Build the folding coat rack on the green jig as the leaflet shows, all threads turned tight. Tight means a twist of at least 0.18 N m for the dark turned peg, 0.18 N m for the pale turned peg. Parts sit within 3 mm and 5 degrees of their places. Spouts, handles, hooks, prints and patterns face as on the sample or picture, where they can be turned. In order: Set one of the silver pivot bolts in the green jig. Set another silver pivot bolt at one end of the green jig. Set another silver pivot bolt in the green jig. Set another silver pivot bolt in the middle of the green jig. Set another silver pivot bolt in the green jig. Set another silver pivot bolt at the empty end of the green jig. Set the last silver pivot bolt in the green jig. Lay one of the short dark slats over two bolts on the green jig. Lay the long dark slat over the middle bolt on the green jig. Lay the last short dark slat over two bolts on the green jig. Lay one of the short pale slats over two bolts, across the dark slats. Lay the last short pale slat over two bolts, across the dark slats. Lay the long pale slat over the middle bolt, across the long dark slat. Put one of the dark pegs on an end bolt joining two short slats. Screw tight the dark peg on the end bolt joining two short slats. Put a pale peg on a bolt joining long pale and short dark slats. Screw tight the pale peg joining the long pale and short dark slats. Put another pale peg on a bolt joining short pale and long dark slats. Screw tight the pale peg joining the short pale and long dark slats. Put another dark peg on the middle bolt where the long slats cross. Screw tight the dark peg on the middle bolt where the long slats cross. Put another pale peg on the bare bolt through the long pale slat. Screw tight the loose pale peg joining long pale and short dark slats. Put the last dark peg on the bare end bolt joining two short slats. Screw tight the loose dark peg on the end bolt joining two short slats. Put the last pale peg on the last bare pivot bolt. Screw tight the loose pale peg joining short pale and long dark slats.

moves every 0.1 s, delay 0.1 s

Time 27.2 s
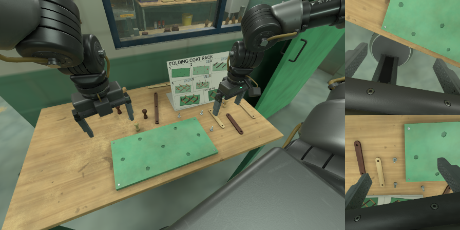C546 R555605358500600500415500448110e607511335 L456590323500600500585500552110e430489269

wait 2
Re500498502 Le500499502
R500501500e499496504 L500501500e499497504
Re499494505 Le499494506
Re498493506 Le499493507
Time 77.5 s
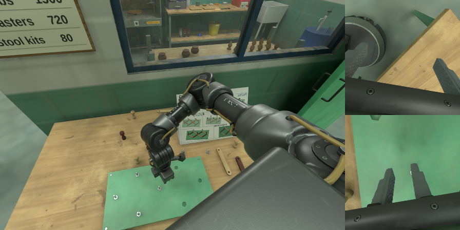C546 R495677323500600500553500415028e535580360 L369656233500600500437500578110e350557184

R528498546500497500500
R528499546500497500500
R528501545
R528502545500498500500e537489502
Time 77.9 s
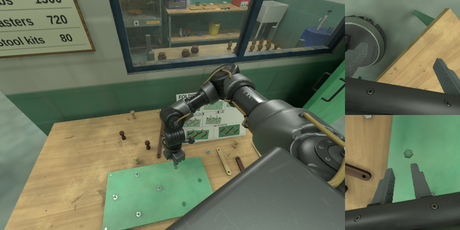C546 R505676339500600500556500417028e550577362 L369656233500600500437500578110e350557184

R527504543500497500500e532489501
R523505538
R518507528501498500500
R511508518
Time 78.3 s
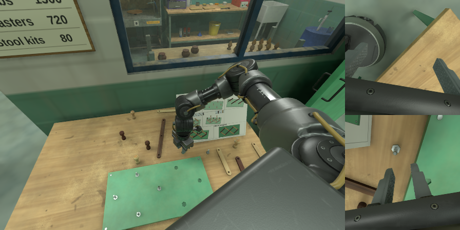C546 R516678357500600500559500419028e565573363 L369656233500600500437500578110e350557184

R506507509
hold
hold
hold
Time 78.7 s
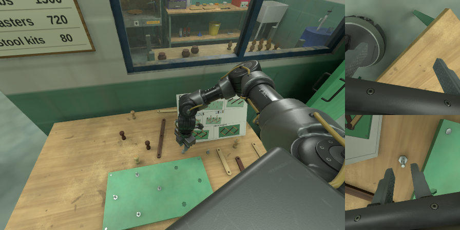C546 R517680360500600500560500420028e566574362 L369656233500600500437500578110e350557184

R500507499
R499514499499500499500
R500519499
R499520500
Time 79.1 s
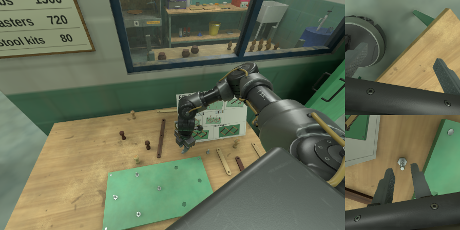C546 R517684359501600500560499420028e565576362 L369656233500600500437500578110e350557184

R500518500
R501513500
R501507499
hold
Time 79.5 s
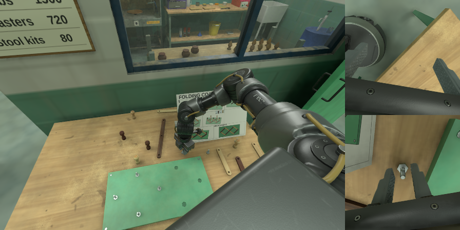C546 R517691359501600499560499420028e563581361 L369656233500600500437500578110e350557184

R499500500
R499500500500500500472
R500500500
hold
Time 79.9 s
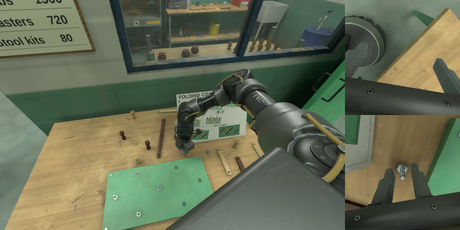C546 R517691359501600499560499420022e563581361 L369656233500600500437500578110e350557184

hold
hold
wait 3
R500493500500501500500
R499486498500503500500
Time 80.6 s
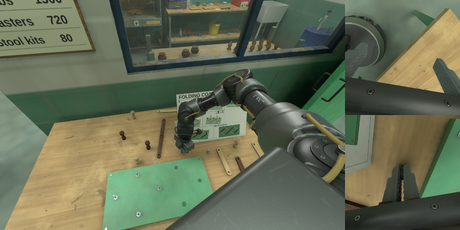C546 R517691359501600499560499420006e563581361 L369656233500600500437500578110e350557184

R495479490500507501500
R491477480500511500500e498489503
R487479468500515500500e489494502
R483485460500517500500e482500501
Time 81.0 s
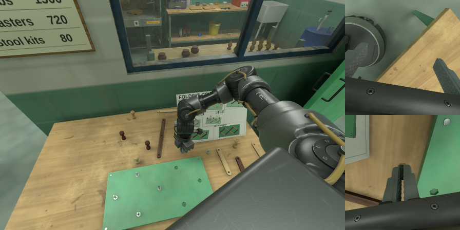C546 R514682354500600500550500413006e563577362 L369656233500600500437500578110e350557184

R483492459500516500500
R485496465500514500500
R489498475500510500500
R493499483500506500500
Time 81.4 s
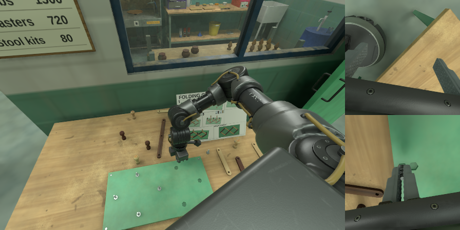C546 R508679338500600500530500405006e555580362 L369657233500600500437500578110e350557184

R497500491499503500500
hold
hold
hold
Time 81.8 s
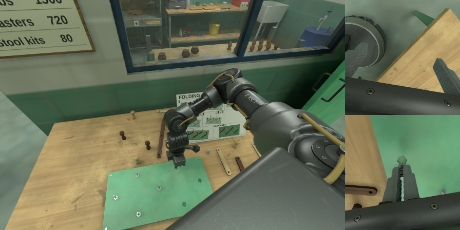C546 R507679335500600500526500403006e553581362 L369657233500600500437500578110e350557184

R500506500
R500512500501500500500
R501516500
R501516501
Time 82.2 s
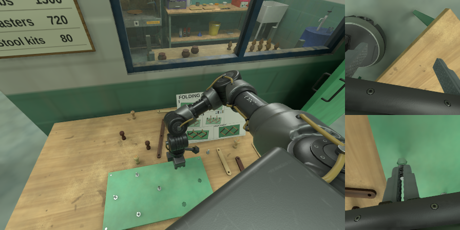C546 R507683335500600500526500403006e553583361 L369657233500600500437500578110e350557184

R501513500
R500509500
R500506500
R500505500
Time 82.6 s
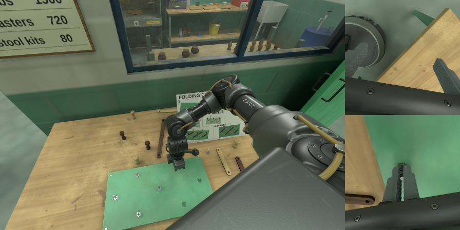C546 R507687335500600500526500403006e553586360 L369657233500600500437500578110e350557184

R500503500
hold
hold
R500501500500500500514
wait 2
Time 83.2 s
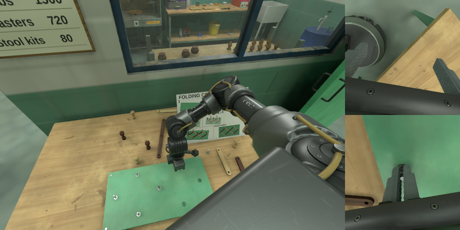C546 R507688335500600500526500403006e553587360 L369657233500600500437500578110e350557184

hold
hold
hold
R500496500500500500508
R500489500
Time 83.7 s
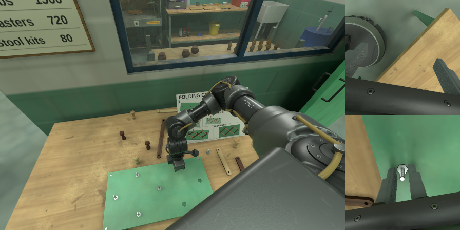C546 R507688335500600500526500403020e553587360 L369657233500600500437500578110e350557184

R505480503
R515474507500499500500e516478507
R528476514500498500500e531476506
R541484520499497500500e546478502
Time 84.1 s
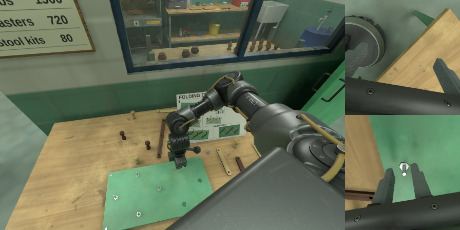C546 R509681337500600501527501404028e556582361 L369657233500600500437500578110e351557184

R548492525499496500500e554484496
R551497527500496500500e556487492
R551500526500497500500
R550501526500497500500
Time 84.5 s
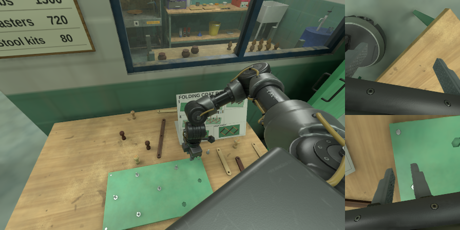C546 R530677347500600500532500405028e582573359 L369657233500600500437500578110e350557184

R547502525500497500500
R543505522500497499500
R533507517500497499500
R521509511
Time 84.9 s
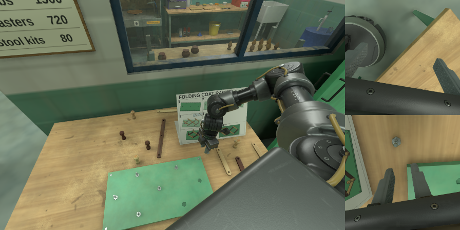C546 R547678356500600500535500406028e595571354 L369656233500600500437500578110e350557184

R511507506
R504504502
hold
hold
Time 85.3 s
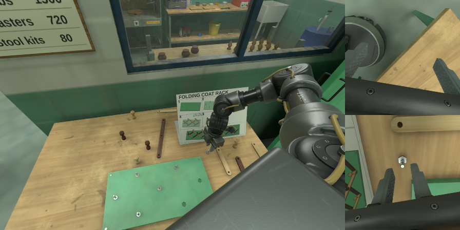C546 R553680359501600500537499407028e599571352 L369656233500600500437500578110e350557184

hold
R499506500501500501500
R498513500
R499518499e493508502
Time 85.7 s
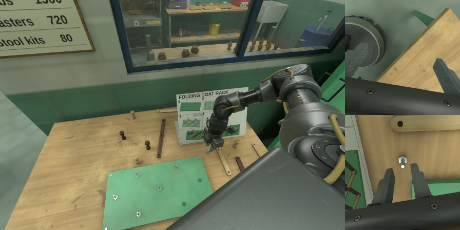C546 R553683359500600501537501407028e599573352 L369656233500600500437500578110e350557184

R500520499e492509502
R500518500e493507502
R500514500e495507501
hold
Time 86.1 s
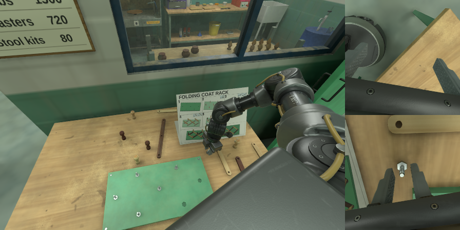C546 R552690359500600501537501407028e595576353 L369657233500600500437500578110e350557184

hold
hold
R500500500500500500472
hold
hold
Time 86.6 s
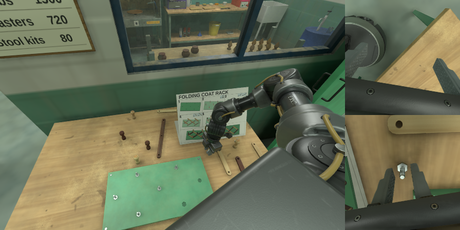C546 R552690359500600501537501407022e595576353 L369656233500600500437500578110e350557184

hold
hold
hold
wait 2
R500492499500498500500
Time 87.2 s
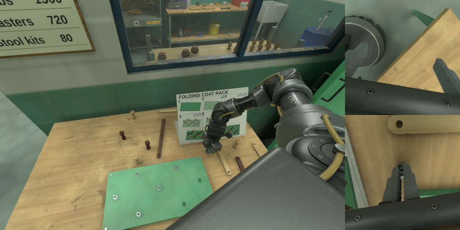C546 R552691359500600501537501407006e595576353 L369656233500600500437500578110e350557184

R499484496500496500500
R494477486500492500500
R489475473500488500500
R483479461500485500500
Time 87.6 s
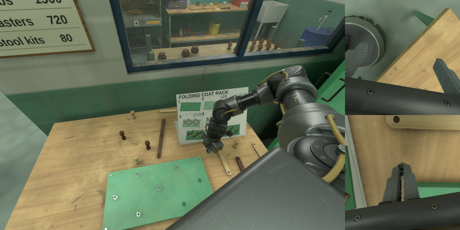C546 R550682353500600501547501412006e597573353 L369656233500600500437500578110e350557184

R479486452499484500500
R477494448499483500500
R477498448500483500500e465512512
R480499452500484500500e460515510
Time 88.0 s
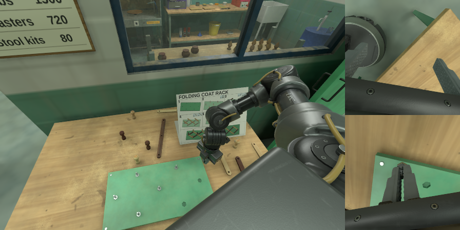C546 R541679333499600501566501425006e589576356 L369656233500600500437500578110e350557184

R482499458500486500500
R487500469499490499500
R492501479499493499500
R496500490
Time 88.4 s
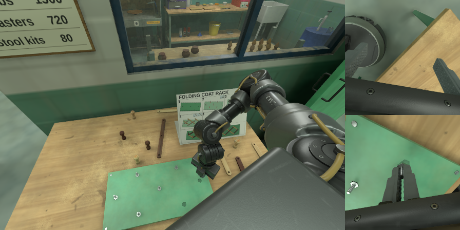C546 R536679320500600500576500436006e577581359 L369657233500600500437500578110e350557184

hold
R500500500
hold
hold
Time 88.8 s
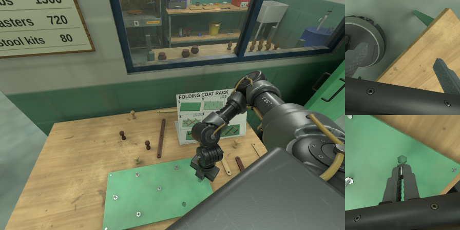C546 R535679319500600500578500437006e574582359 L369657233500600500437500578110e350557184

R500506500
R500512500501500501500
R501516501
R501516500
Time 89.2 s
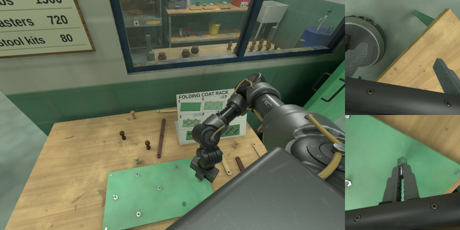C546 R535682319500600500578500437006e575584358 L369657233500600500437500578110e350557184

R500512500
R499508500
R500506500
R500506500
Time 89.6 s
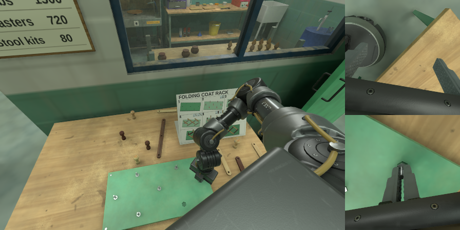C546 R535687319499600501578501437006e576588357 L369657233500600500437500578110e350557184

hold
hold
R500501500500500500514
hold
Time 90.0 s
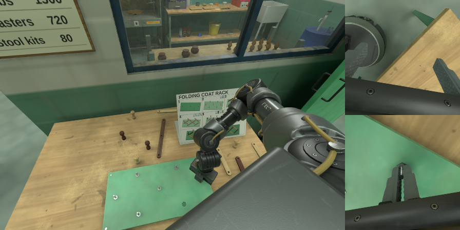C546 R535688319499600501578501437006e576588357 L369657233500600500437500578110e350557184

hold
hold
R501499500500500500508
R501492500
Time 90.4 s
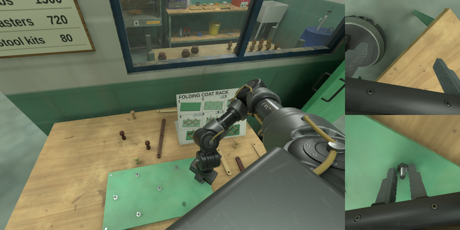C546 R535688319500600501578501437028e576588356 L369657233500600500437500578110e350557184

R501483500
R501470502500498500500
R505461505500497500500e501469509
R515460514500496500500
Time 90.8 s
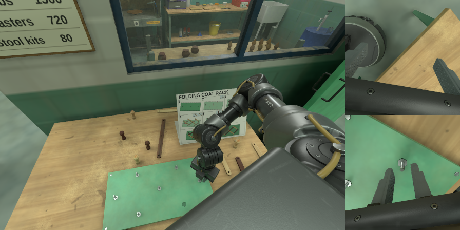C546 R536679319499600501579501438028e576584358 L369657233500600500437500578110e350557184

R527466524500496499500
R536479533500496499500
R541492538500496500500
R543500539500496500500
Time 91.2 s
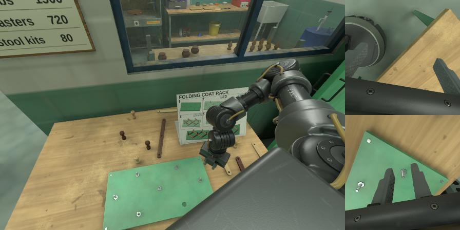C546 R549667332500600500582501443028e598568353 L369656233500600500437500578110e350557184

R543500540500496500500
R541500540500495500500
R541500540500495500500
R541500540501496500500
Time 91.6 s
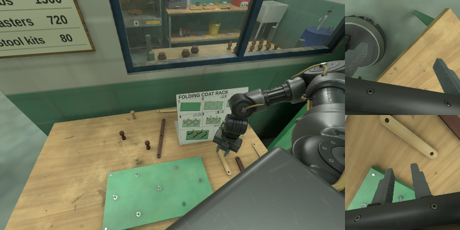C546 R564667346500600500585500448028e614564344 L369656233500600500437500578110e350557184

R543500540501496500500
R543500540500495500500
R542500540500495499500e508494493
R541504539501496499500e502497498
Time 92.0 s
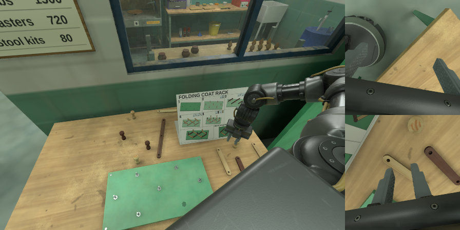C546 R584668364499600500589500454028e623561335 L369656233500600500437500578110e350557184

R539509537501496500500e497501504
R531520529500496500500
R522528521500496499500
R511528511
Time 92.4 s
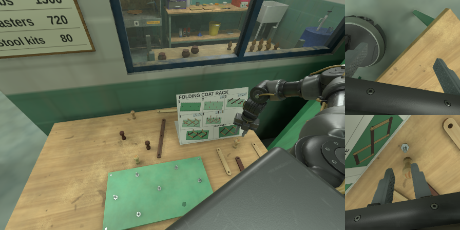C546 R596673376499600500591501459028e622562337 L369657233500600500437500578110e350557184

R504521504501498500500
R500511500
hold
hold
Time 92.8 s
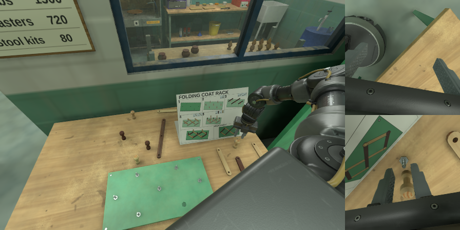C546 R598681378500600500592501461028e618566340 L369657233500600500437500578110e350557184

hold
hold
hold
hold
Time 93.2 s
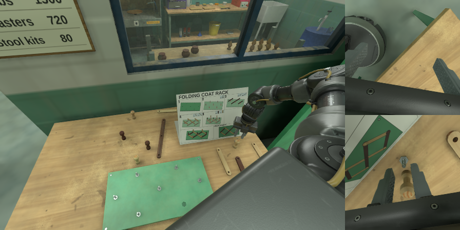C546 R598681378499600500592501461028e618566340 L369657233500600500437500578110e350557184

R499500500
hold
hold
hold
R501506498
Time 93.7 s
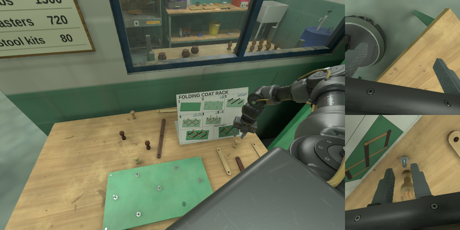C546 R598681378499600500592501461028e618566340 L369657233500600500437500578110e350557184

R502513497499500499500
R501518497
R500520499
R500518500
